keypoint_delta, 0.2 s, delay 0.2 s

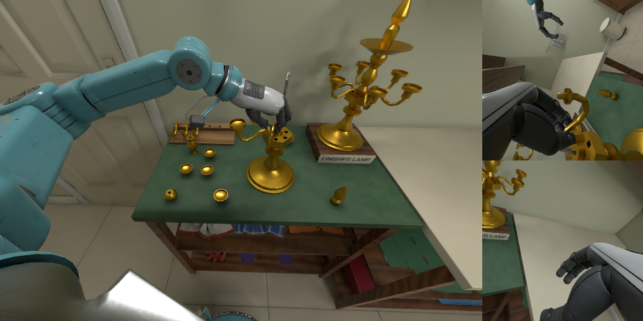R 452 195 100, -9 99 10, 76 0 65, 52, tips 15 13 124, 24 80 125, 6 80 125. L 78 253 357, 35 87 33, -93 28 26, 2, tips 14 -37 124, 24 -53 125, 6 -56 126. Base. Camera 490, 0 72 69, 100 0 0

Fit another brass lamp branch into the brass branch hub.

R500500500503500502496500496t500500500i500500500m500500500 L492511507524490499515489502t500487495i499505498m500507497 B500500500
